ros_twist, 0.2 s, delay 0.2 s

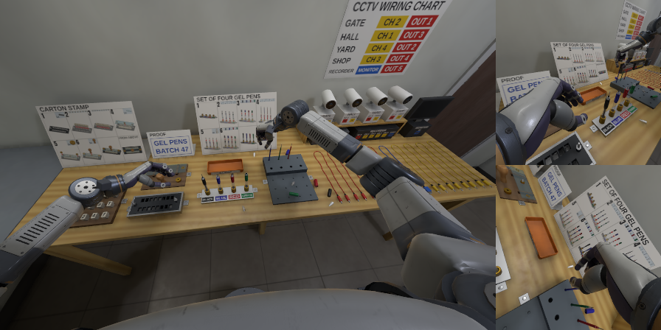R 670 -145 164, 1 0 -100, 79 61 1, 7, tips 15 31 125, 16 63 125, 6 44 74, -10 40 66, -21 39 59. L 532 241 154, 3 -73 -68, -92 25 -30, 24, tips 15 -27 124, 21 -66 126, 4 -66 126, -12 -67 122, -27 -69 109. Base. Head -7 49. Camera 128 -9 655, 66 -8 -75, -12 -99 0

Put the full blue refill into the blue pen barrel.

right_twist: {linear: {x: 0.018, y: -0.042, z: -0.006}, angular: {x: 0.00, y: 0.00, z: 0.00}}
right_gripper: {position: 0.007}
right_thumb: {thumb_x: 0.000, thumb_y: 0.000, thumb_z: 0.000}
right_index: {index_x: 0.000, index_y: 0.000, index_z: 0.000}
right_middle: {middle_x: 0.000, middle_y: 0.000, middle_z: 0.000}
right_ring: {ring_x: 0.000, ring_y: 0.000, ring_z: 0.000}
right_little: {little_x: 0.000, little_y: 0.000, little_z: 0.000}
left_twist: {linear: {x: 0.000, y: 0.000, z: 0.000}, angular: {x: 0.00, y: 0.00, z: 0.00}}
left_gripper: {position: 0.024}
left_thumb: {thumb_x: 0.000, thumb_y: 0.000, thumb_z: 0.000}
left_index: {index_x: 0.000, index_y: 0.000, index_z: 0.000}
left_middle: {middle_x: 0.000, middle_y: 0.000, middle_z: 0.000}
left_ring: {ring_x: 0.000, ring_y: 0.000, ring_z: 0.000}
left_little: {little_x: 0.000, little_y: 0.000, little_z: 0.000}
cmd_vel: {linear: {x: 0.000, y: 0.000}, angular: {z: 0.00}}
head: {pan: 0.00, tilt: 0.00}
